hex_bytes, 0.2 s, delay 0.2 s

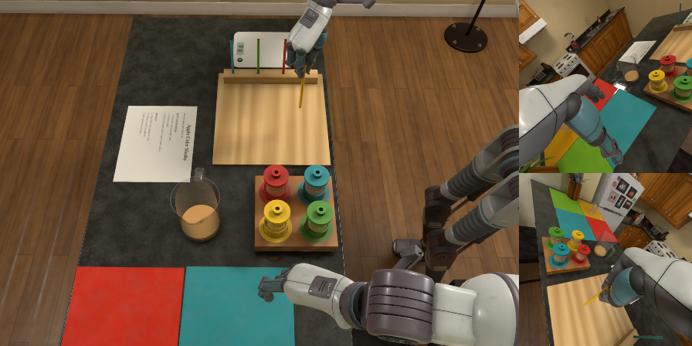R 120 869 875, 0 100 0, -71 0 -70, 0, tips 21 47 154, 24 71 155, 9 54 84. L 94 829 253, 1 100 0, 90 0 -43, 119, tips 21 14 152, 30 -130 154, 6 -130 154. Base. Camera 1125, 1 84 54, 100 -1 0

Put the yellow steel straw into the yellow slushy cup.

9579FB779800800800FFF800800800800800800800800800800800800800800800000800800800800800800800800800800800800
